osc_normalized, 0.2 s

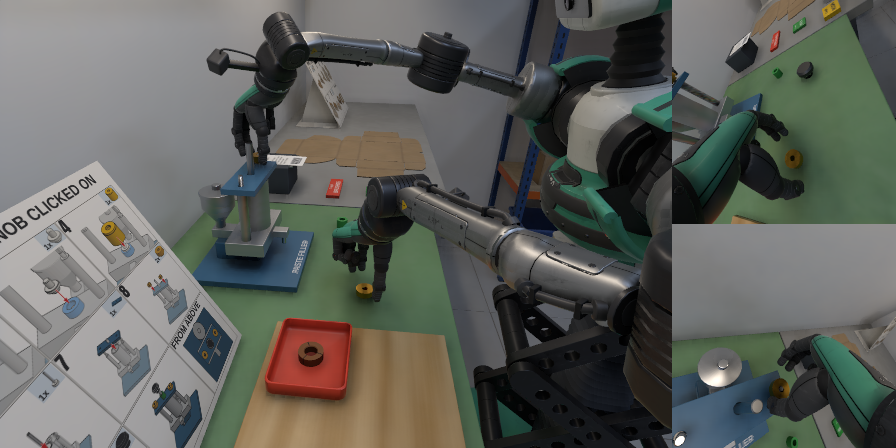R 663 5 194, 0 0 -100, 76 -64 0, 46, tips 15 15 125, 24 77 125, 7 76 125, -10 40 66, -21 39 60. L 424 129 36, 2 0 -100, -52 85 -1, 68, tips 15 -5 125, 24 -88 126, 6 -88 126, -10 -40 66, -21 -40 59. Base. Camera 358 685 422, 19 -87 -46, -98 -22 2

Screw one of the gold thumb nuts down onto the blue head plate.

[0.089, -0.009, 0.000, 0.000, 0.000, 0.000, 0.07, 0.002, 0.006, 0.000, 0.000, 0.000, 0.000, 0.000, 0.000, 0.000, 0.000, 0.000, 0.000, 0.000, 0.000, 0.000, 0.000, 0.000, 0.000, 0.000, 0.000, 0.000, -0.44, 0.000, 0.000, 0.000, 0.000, 0.000, 0.000, 0.000, 0.000, 0.000, 0.000, 0.000, 0.000, 0.000, 0.000, 0.000, 0.000, 0.000, 0.000]
